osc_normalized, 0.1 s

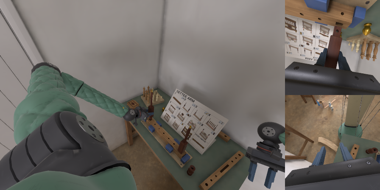R 590 -131 248, -62 -26 -74, -39 92 0, 46. L 604 515 149, 90 -11 -42, 12 99 0, 34. Base. Camera 120 69 833, 53 59 -62, 74 -67 0

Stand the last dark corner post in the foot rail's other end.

[0.000, 0.000, 0.000, 0.000, 0.000, 0.000, 0.17, -0.006, 0.000, -0.025, 0.000, 0.000, 0.000, 0.57, 0.000, 0.000, 0.000]
